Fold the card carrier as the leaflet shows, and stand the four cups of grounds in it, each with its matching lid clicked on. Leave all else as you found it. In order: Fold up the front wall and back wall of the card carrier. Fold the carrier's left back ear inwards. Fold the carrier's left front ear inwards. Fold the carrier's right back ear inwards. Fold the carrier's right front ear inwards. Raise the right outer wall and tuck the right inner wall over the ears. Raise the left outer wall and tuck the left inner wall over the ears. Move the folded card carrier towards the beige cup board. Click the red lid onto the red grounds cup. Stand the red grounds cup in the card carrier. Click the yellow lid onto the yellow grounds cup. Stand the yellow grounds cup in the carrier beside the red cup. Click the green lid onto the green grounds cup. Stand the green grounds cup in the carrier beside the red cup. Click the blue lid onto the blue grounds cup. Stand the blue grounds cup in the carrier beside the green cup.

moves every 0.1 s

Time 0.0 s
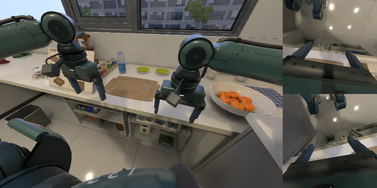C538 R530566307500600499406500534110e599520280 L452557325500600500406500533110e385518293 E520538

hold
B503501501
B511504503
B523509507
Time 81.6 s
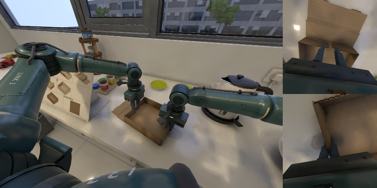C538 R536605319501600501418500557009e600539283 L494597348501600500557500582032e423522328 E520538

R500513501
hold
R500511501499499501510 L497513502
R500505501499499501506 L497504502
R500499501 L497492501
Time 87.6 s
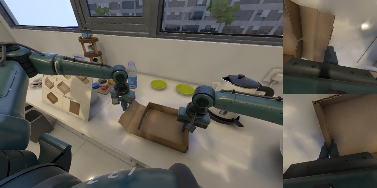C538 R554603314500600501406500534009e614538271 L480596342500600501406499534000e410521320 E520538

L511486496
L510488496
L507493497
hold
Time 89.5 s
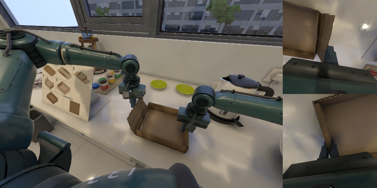C538 R554604314500600501406500534009e614538271 L492586337500600501406500534000e419514323 E520538

L507498498499500500540
L509498498500500500540
L509499498500500500540
L509499498500500500540
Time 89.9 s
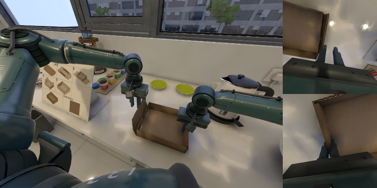C538 R554604315500600501406500534009e614538271 L495584336500600500406500534026e422513324 E520538

L509500498
L509502498
L511503497
L513507496
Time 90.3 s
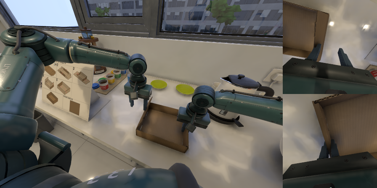C538 R554604314500600501406500534009e614538271 L499584335500600500406500534056e426513325 E520538

L516511496
L516517496e517503506
L514522496e516505506
L510526498e513509506
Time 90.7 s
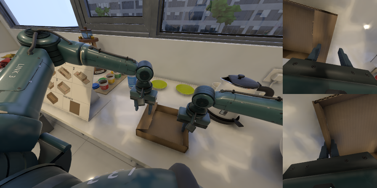C538 R554604315500600501406500534009e614538271 L505591333500600500406500534056e433514328 E520538

L506529500e509513506
L501527501e505512504
L497524502
L497517502
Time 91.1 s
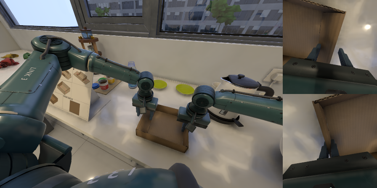C538 R554603315500600501406500534009e614538271 L506601332501600500406501534058e435519330 E520538

hold
hold
hold
L498504502500500501460
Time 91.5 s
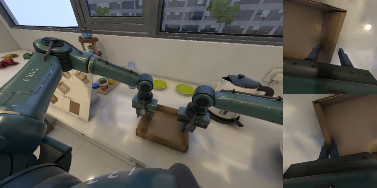C538 R554603315500600501406500534009e614538271 L506602332501600500406501534058e435519330 E520538

L498505502500500501460
L498505502500500501460
L498504502500500501460
L498503502500500501461
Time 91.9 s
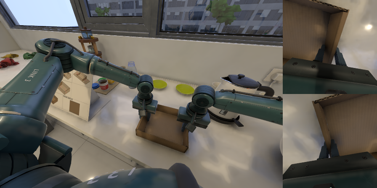C538 R554603315500600501406500534009e614538271 L506604332501600500406501535026e436520330 E520538

hold
R500511500 L496502503
hold
hold
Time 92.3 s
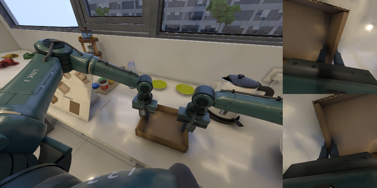C538 R554603315500600501406500534009e614538271 L506604332502600499406502535021e435520330 E520538

hold
hold
hold
hold
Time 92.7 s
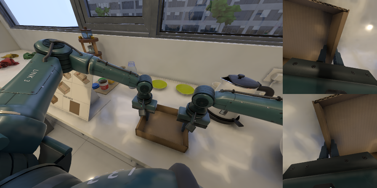C538 R554603315500600501406500534009e614538271 L506604332502600499406503535020e435520330 E520538

hold
hold
hold
L497501502500499501500
